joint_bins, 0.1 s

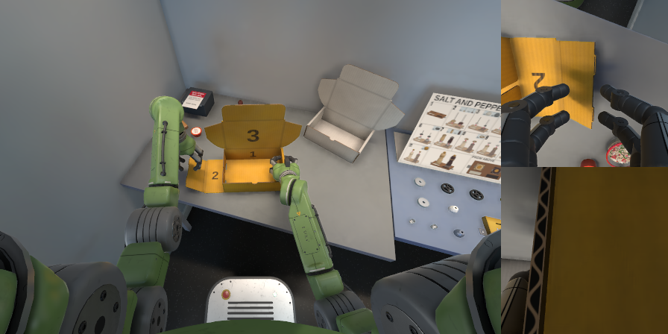R joints -14 -21 26 95 150 55 93, 573 -124 44, 82 1 -57, -1 100 -1, 5, tips 17 -13 145, 18 7 142, -18 7 143, -18 -13 144. L joints 4 -2 63 48 55 -142 -38, 535 227 87, -1 0 -100, -1 100 0, 35, tips 18 25 147, 18 -25 146, -18 -26 146, -18 25 146. Torso joints 702. Base. Head 0 57. Camera 98 0 736, 55 0 -84, 0 -100 0

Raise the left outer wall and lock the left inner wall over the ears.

128 128 128 128 128 128 128 0 128 128 128 128 128 128 128 128 128 128 128 128 128 128 128 128 128 128 128 71 128 128 128 128 128 128 128 128 128 128 128 128 128 128 128 128 128 128
